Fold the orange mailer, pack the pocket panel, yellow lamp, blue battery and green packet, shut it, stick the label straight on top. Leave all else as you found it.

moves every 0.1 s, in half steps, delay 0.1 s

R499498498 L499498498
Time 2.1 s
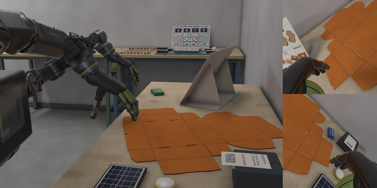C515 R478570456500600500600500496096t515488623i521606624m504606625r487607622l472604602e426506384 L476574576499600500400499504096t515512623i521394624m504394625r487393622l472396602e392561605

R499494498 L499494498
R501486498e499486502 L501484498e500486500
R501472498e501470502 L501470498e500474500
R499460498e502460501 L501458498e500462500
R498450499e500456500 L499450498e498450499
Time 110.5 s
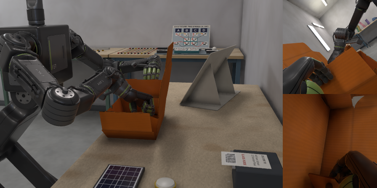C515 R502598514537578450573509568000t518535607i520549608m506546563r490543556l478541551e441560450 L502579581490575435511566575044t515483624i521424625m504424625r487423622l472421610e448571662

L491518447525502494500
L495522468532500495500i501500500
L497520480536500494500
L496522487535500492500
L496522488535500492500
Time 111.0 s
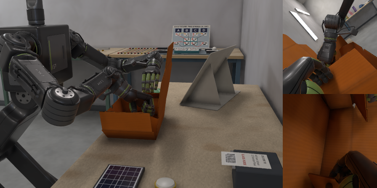C515 R502598514537578450573509568000t518535607i520549608m506546563r490543556l478541551e441560450 L501584570492589456515545588045t515483624i521422625m504424625r487423622l472421610e456568657

L496522490536500494500
L497520492538500494500i499500500
L497520492536500494500m499500501
L497512494522500496500
hold
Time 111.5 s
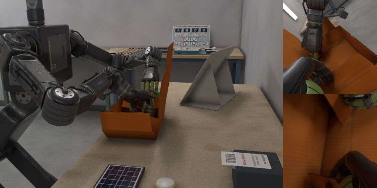C515 R502598514537578450573508568000t518535607i520549608m506546563r490543556l478541551e441560450 L501590568498599488517513598044t515483624i521423625m504424625r487423622l472421610e464563653

L498502502502498500500
hold
hold
R494510499 L499506494512500498500
R490516500 L498510490526500496500
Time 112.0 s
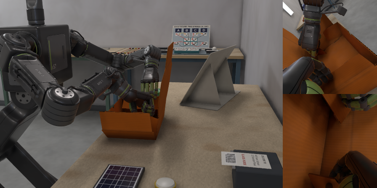C515 R502598514537578450573508568000t518535607i520549608m506546563r490543556l478541551e441560449 L501590568499600491517509598044t515483624i521423625m504424625r487423622l472421610e464562652

R486522500 L496512488530500495500m500500501
R488524500t504522483i504485489 L496516490530500497500
R494522499 L497522492532500497500m501498502
R494526499 L497526496532500497500m501496503
Rt502521486i504482485 L498526502
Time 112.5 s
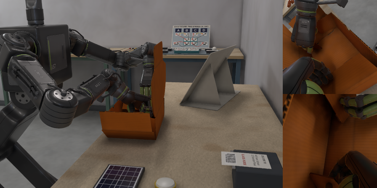C515 R501600514538578450573508568000t518536606i519549607m506546563r490543556l478541551e440562449 L501591566504599515517485597044t515485625i521423625m504428622r487423622l472421610e472559644

R496526501 L499524506511500502500t500496499m500492505
Lt500495499m500490505
Lt500496499m500493505r500504500l500503500
L500528510505500503500t501490499i500503500m500496503r500506500l500506500
L507540515497500505500t502478497i500510499m500500502
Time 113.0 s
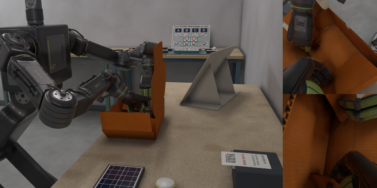C515 R500600514538578451573507568000t517536606i520549607m506546562r490543556l478541551e440562450 L501591565506598521516478596045t515487624i521424625m504429622r487424622l472422610e474558642

R496524501 L513552520489502506500t503465492i500516497m500503501
L515558528481502507500t504459488i499519496m500504501
R507502503500500500500 L504500499506498499500m500505502r500501500l500501500
L508502499504500499500t503463489
R504502501 L508510499t503468490i500518496m500508500r500505498
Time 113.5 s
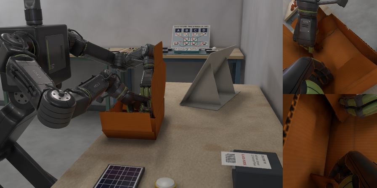C515 R500600514538578451573507568000t517536606i520549608m506546562r490543556l478541551e440562449 L501591566504599511517488598039t515481624i521425625m505427623r487429622l472427610e471560645

Lr500505499
Lt502474493i500512498m499507499r500503499
Lt502480495i500509498m499505499r500499501
L496510503504500501500t501486497i500506499m499504500r500497501
Lt501490498i501504499m499502500
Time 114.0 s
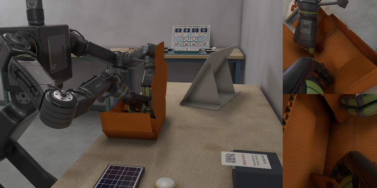C515 R501600514538578451573507568000t517536607i520549608m506546562r490543556l478541551e440562449 L503591565504600507518492598037t515480624i520428625m505427624r487433621l472428610e470560646

L499504508493500505500t501492499i501502500r500497500l500499500
L500498514481502509500t501497500i501499501m500499501r500495500l500496500
L501492516473502508500t500502500i500496501m500498501r500493500l500494500
L500488514469500507500t500504500i500496500m500498500r500494500
L502488514467500507500t500504500i500497500
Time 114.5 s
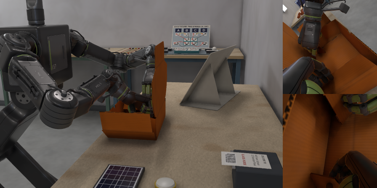C515 R501600514538578451573507568000t517536607i520549608m506546562r490543556l478541551e440562449 L503590567499600495519505598039t515479624i521426626m504425625r487427622l472424610e467562649

L502490512467500507500t500502500
L502492512467500507500
L500492510466500505500
L499494506476500504500
hold
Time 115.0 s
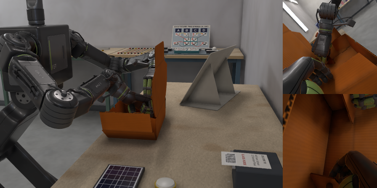C515 R501600514538578451573507568000t517536607i520549608m506546562r490543556l478541551e440562449 L503588568493593464517536592045t515483624i521423626m504423625r487423622l472422610e459568654

hold
Lt501499501m500501501
hold
L500500498t501498500
L502500498
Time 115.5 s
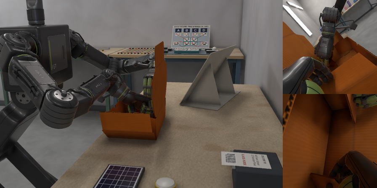C515 R501600514538578451573507568000t517536607i520549608m506546562r490543556l478541551e440562449 L503587569492592461517540590045t515484625i521423626m504423626r487423622l472422610e458569654

L502500498
hold
Lt499498500
Lm500501499
R498506502 L502498498498500500500
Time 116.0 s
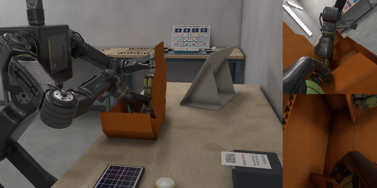C515 R501600514538578451573507568000t517536607i520549608m506546562r490543556l478541551e440562449 L503588568492592461517540590044t516483625i521423626m504423626r487423622l472422610e459569654

R498510502 L505500495496500499500
R496514501 L507500493
L502502489t499499499m500501500
L500504488508500499500t498498499
L498506486520500497500
